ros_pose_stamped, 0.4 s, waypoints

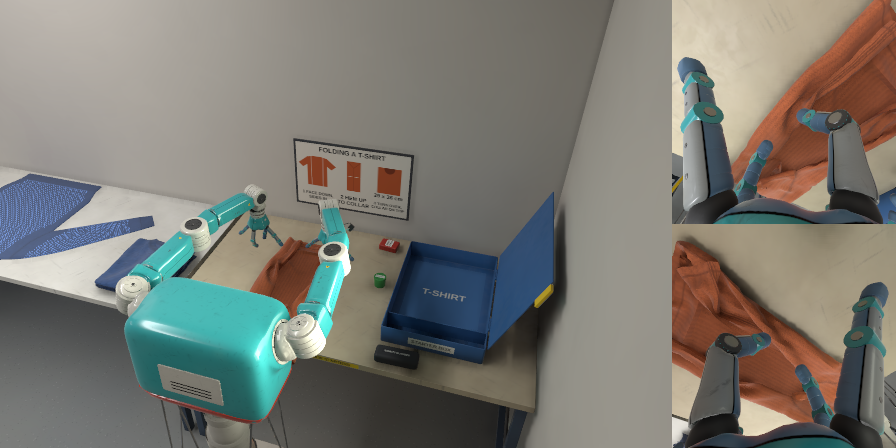R 632 -155 152, 1 -1 -100, -99 13 -1, 42, tips 0 -28 123, 92 0 112, 0 28 123, -96 0 108. L 633 137 156, 1 0 -100, 99 -13 1, 42, tips 0 28 123, 93 0 111, 0 -28 123, -96 0 108. Base. Camera -917 -684 1456, 78 25 -58, 30 -95 -1
right_pose: {position: {x: 0.6323, y: -0.1546, z: 0.1523}, orientation: {x: 0.661, y: -0.751, z: 0.004, w: 0.000}}
right_gripper: {position: 0.0425}
right_thumb: {thumb_x: 0.0000, thumb_y: -0.0280, thumb_z: 0.1227}
right_index: {index_x: 0.0923, index_y: 0.0000, index_z: 0.1119}
right_middle: {middle_x: 0.0000, middle_y: 0.0279, middle_z: 0.1227}
right_ring: {ring_x: -0.0963, ring_y: 0.0000, ring_z: 0.1084}
left_pose: {position: {x: 0.6333, y: 0.1368, z: 0.1556}, orientation: {x: 0.753, y: 0.658, z: 0.003, w: 0.001}}
left_gripper: {position: 0.0420}
left_thumb: {thumb_x: 0.0000, thumb_y: 0.0277, thumb_z: 0.1233}
left_index: {index_x: 0.0931, index_y: 0.0000, index_z: 0.1113}
left_middle: {middle_x: 0.0000, middle_y: -0.0276, middle_z: 0.1234}
left_ring: {ring_x: -0.0959, ring_y: 0.0000, ring_z: 0.1085}
base: {forward: 0.0000, left: 0.0000, turn_left: 0.000}

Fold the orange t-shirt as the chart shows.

right_pose: {position: {x: 0.6326, y: -0.1543, z: 0.0915}, orientation: {x: 0.661, y: -0.751, z: 0.004, w: 0.000}}
right_gripper: {position: 0.0424}
right_index: {index_x: 0.0961, index_y: 0.0000, index_z: 0.1082}
right_middle: {middle_x: 0.0000, middle_y: 0.0286, middle_z: 0.1228}
right_ring: {ring_x: -0.0961, ring_y: 0.0000, ring_z: 0.1086}
left_pose: {position: {x: 0.6326, y: 0.1364, z: 0.0941}, orientation: {x: 0.752, y: 0.659, z: 0.002, w: 0.000}}
left_gripper: {position: 0.0421}
left_index: {index_x: 0.0968, index_y: 0.0000, index_z: 0.1074}
left_middle: {middle_x: 0.0000, middle_y: -0.0275, middle_z: 0.1235}
left_ring: {ring_x: -0.0960, ring_y: 0.0000, ring_z: 0.1084}
